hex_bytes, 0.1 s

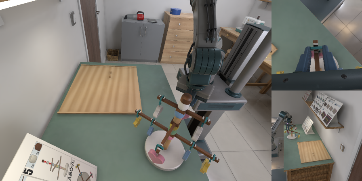R 248 369 395, 21 94 28, 81 -1 -58, 22. Base. Camera 597, 5 64 77, 100 -8 0

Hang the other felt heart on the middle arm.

7F8801813800800800FFB800800800
